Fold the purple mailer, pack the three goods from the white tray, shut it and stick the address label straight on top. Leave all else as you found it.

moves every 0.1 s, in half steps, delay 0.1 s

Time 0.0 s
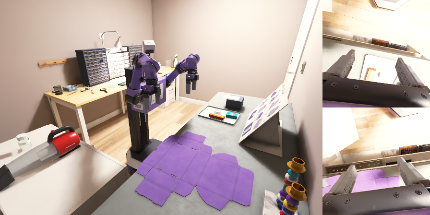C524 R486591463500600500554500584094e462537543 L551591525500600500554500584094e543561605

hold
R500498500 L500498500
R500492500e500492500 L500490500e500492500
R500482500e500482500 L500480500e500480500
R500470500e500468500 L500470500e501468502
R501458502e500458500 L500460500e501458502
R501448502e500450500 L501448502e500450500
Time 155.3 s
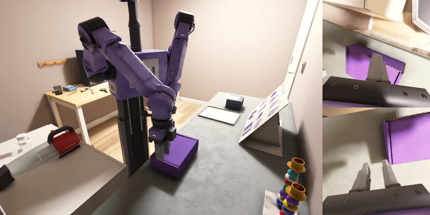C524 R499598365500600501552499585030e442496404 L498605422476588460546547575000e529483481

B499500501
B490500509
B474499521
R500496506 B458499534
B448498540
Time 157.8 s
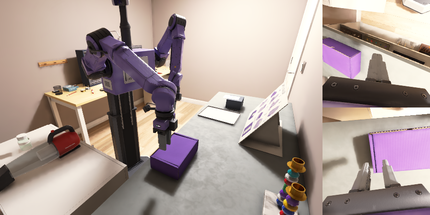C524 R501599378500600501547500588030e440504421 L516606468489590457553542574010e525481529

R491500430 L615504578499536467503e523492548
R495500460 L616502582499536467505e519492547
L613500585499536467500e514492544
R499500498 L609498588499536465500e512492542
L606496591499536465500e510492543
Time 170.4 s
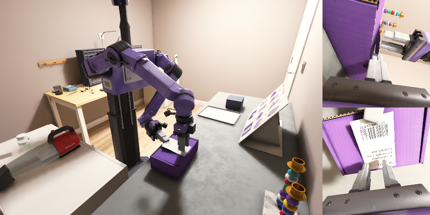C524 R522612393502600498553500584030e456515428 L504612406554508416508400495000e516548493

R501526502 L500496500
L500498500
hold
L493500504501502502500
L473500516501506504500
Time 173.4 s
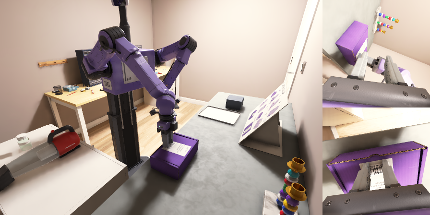C524 R505616406503600498553500584030e450501431 L518594449533519408521403487040e540512513

hold
hold
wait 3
L503502495
hold
hold
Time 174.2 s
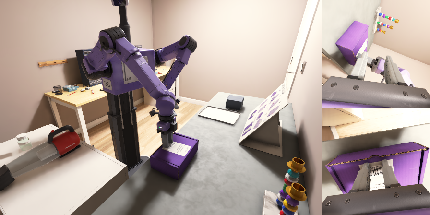C524 R505616406503600498553500584030e450501431 L518594449533519408521403487040e540512513

hold
L501500498
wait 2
R495474491500500500513 L501500498500500500530
R488438478500500500526
R473414454500500500500
R455416434500500500539
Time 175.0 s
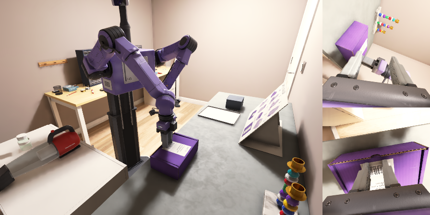C524 R504614404503600498554500584030e448499431 L518595448533519408521403487071e540512513

R438436417
R432452404500500500522e433488458
R431464401e435498458
R429468399501500502513
R429468399 L500502500
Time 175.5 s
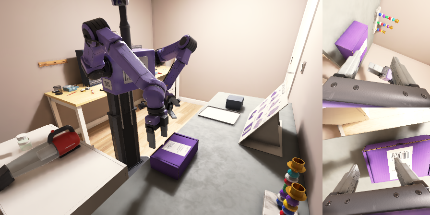C524 R493600389503600498553500585081e435494425 L518594448533519408521403487070e540511513

R430468405
R450476431
hold
hold
hold
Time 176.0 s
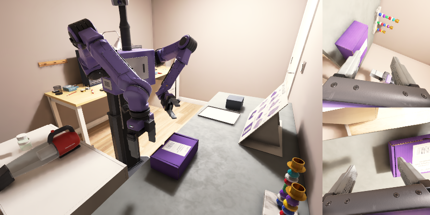C524 R481595372503600499553500585094e426495419 L518594448533519408520403487070e540512513

hold
hold
hold
hold
R500500500 L499500502
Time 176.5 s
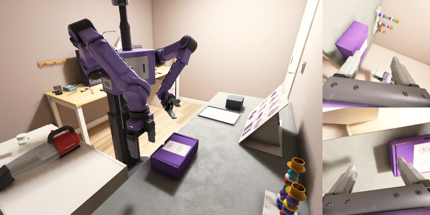C524 R481595372503600498553500585094e426495419 L518594448533519408521403487070e540512513

L497498503
hold
hold
L500500500
hold
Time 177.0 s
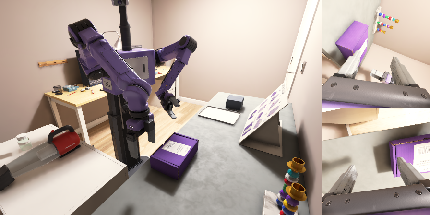C524 R481595372503600498553500585094e426495419 L518594449533519408521403487070e540511513

hold
hold
hold
hold
hold
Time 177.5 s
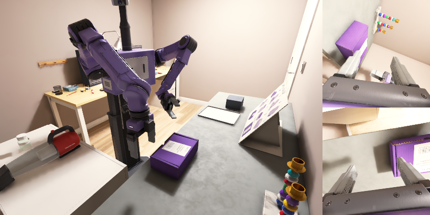C524 R481595372503600498553500585094e426495419 L518594449533519408521403487070e540512513

hold
hold
hold
hold
hold
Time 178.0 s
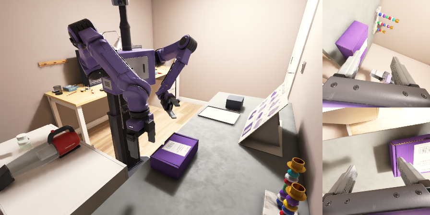C524 R481595372503600498553500585094e426495419 L518594449533519408521403487070e540512513

done
